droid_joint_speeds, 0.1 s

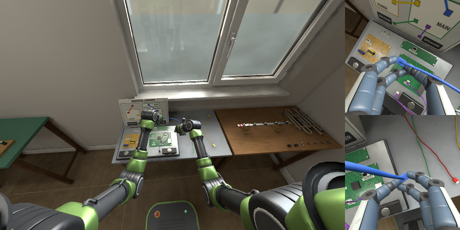R joints -7 11 95 32 -75 104, 614 -112 887, 32 -8 -94, -24 -97 0, 0, tips 0 -11 143, 12 17 147, -12 -5 140. L joints -15 21 93 10 -77 121, 664 103 961, 32 32 -89, 44 -88 -16, 0, tips 0 9 142, 12 -18 148, -12 6 141. Torso joints 664. Base. Camera 112 -5 1668, 67 -5 -74, -7 -100 0

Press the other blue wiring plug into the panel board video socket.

[-0.21, 0.17, -0.08, -0.29, 0.01, 0.28, 1.00, 0.000, 0.000, 0.000, 0.000, 0.000, 0.000, 0.000, 0.000, 0.000, 0.07, 0.11, -0.79, 0.23, 0.66, -0.15, 1.00, 0.000, 0.000, 0.000, 0.000, 0.000, 0.000, 0.000, 0.000, 0.000, 0.000, 0.000, 0.000, 0.00]
